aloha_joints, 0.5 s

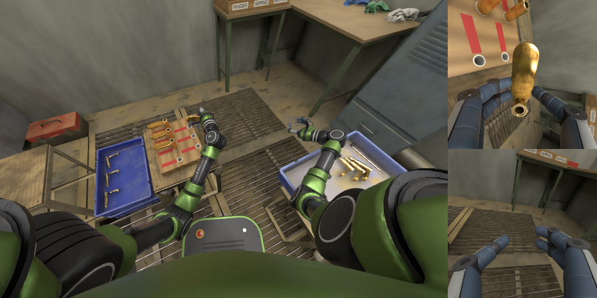R joints 41 21 79 65 -96 7, 662 -460 624, 94 13 -33, 23 -93 29, 40, tips 0 -29 145, 12 28 147, -12 28 146. L joints -29 11 101 -71 -49 -134, 671 85 688, 70 37 -61, 66 -1 76, 28, tips 0 22 145, 12 -24 146, -12 -22 146. Torso joints 292. Base. Head -4 58. Camera 102 -6 1283, 53 -4 -85, -7 -100 0
[-0.512, 0.199, 1.769, -1.231, -0.854, -2.332, 0.22, 0.000, 0.022, 0.145, 0.012, -0.024, 0.146, -0.012, -0.022, 0.146, 0.710, 0.359, 1.387, 1.127, -1.668, 0.129, 0.32, 0.000, -0.029, 0.145, 0.012, 0.028, 0.147, -0.012, 0.028, 0.146, 0.292, 0.000, 0.000, 0.000, -0.070, 1.012]

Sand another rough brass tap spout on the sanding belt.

[-0.468, 0.227, 1.810, -1.070, -0.927, -2.438, 0.10, 0.000, 0.003, 0.138, 0.012, -0.007, 0.140, -0.012, -0.005, 0.140, 0.813, 0.276, 1.539, 1.164, -1.540, 0.521, 0.32, 0.000, -0.030, 0.145, 0.012, 0.028, 0.147, -0.012, 0.028, 0.146, 0.292, 0.000, 0.000, 0.000, -0.071, 1.012]
